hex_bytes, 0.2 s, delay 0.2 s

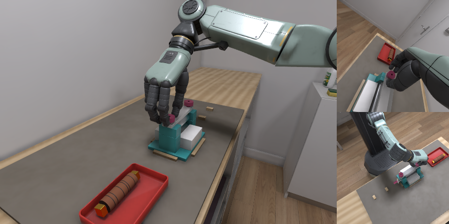R 7 208 446, 0 100 0, -60 0 -80, 33, tips 19 30 148, 31 83 150, 8 82 150, -13 48 80. Camera 334, 1 41 91, 100 -2 0

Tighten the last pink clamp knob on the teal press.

7FC8008097F68125ECB60800800800800800800800800800800800800
